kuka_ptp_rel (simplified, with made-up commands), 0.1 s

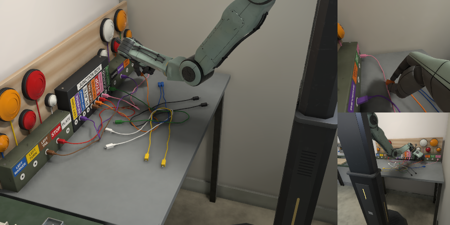R joints 19 28 67 -44 -84 117, 644 -356 72, 37 -28 -89, -59 -81 0, 0, tips 20 43 148, 21 70 150, 8 54 76, -14 51 67. Torso joints 761. Base. Camera -56 1116 880, 30 -79 -54, -94 -35 -1

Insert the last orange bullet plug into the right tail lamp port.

PTP_REL {A1 1.71, A2 2.31, A3 -4.05, A4 0.19, A5 3.05, A6 -0.37}
